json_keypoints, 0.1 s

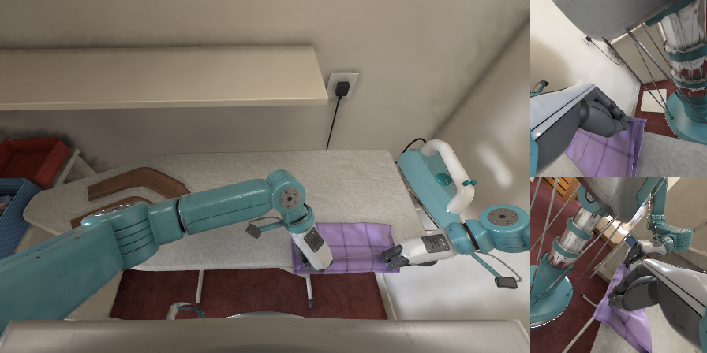R 260 -299 902, -1 24 -97, -4 97 24, 0, tips 15 41 125, 22 49 125, 4 48 126. L 261 -101 903, 1 0 -100, 69 72 1, 0, tips 14 -41 124, 21 -48 125, 6 -48 126. Base. Head 0 54. Camera 105 0 1478, 58 0 -81, 0 -100 0
{"right": {"points": [260.9, -328.2, 1018.5, 260.4, -308.6, 899.7, 259.7, -289.2, 904.6], "thumb": [14.8, 41.0, 125.1], "index": [21.6, 48.6, 125.1], "middle": [4.3, 47.7, 125.6]}, "left": {"points": [259.8, -101.2, 1022.5, 268.1, -94.0, 902.6, 254.2, -108.5, 902.5], "thumb": [14.4, -41.3, 124.0], "index": [21.5, -48.2, 125.0], "middle": [5.7, -47.9, 125.9]}, "base": [0.0, 0.0, 0.000], "head": [-0.001, 0.950]}

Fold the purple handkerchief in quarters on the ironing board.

{"right": {"points": [255.5, -328.2, 1018.5, 260.2, -308.6, 899.7, 259.2, -289.2, 904.6], "thumb": [19.5, 75.2, 108.1], "index": [17.8, 27.2, 113.6], "middle": [5.1, 36.0, 118.9]}, "left": {"points": [256.2, -101.2, 1022.4, 268.6, -94.0, 902.9, 254.8, -108.5, 902.2], "thumb": [19.1, -70.9, 109.0], "index": [17.7, -26.5, 113.4], "middle": [5.7, -36.1, 118.9]}}
